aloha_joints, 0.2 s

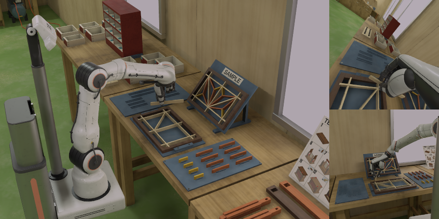R joints -22 5 107 33 53 -93, 526 336 96, 6 11 -99, 29 95 12, 0, tips 21 56 176, 34 76 178, 9 78 178, -14 61 80, -31 59 72. Torso joints 329. Base. Camera -160 -1535 1233, 30 80 -51, 93 -36 -2
[-0.385, 0.089, 1.874, 0.573, 0.933, -1.620, 0.00, 0.021, 0.056, 0.176, 0.034, 0.076, 0.178, 0.009, 0.078, 0.178, -0.014, 0.061, 0.080, -0.031, 0.059, 0.072, 0.329, 0.000, 0.000, 0.000]

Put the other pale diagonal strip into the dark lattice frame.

[-0.304, -0.061, 2.039, 0.559, 0.886, -1.557, 0.00, 0.025, 0.086, 0.164, 0.030, 0.060, 0.171, 0.008, 0.064, 0.170, -0.015, 0.061, 0.080, -0.030, 0.059, 0.073, 0.329, 0.000, 0.000, 0.000]
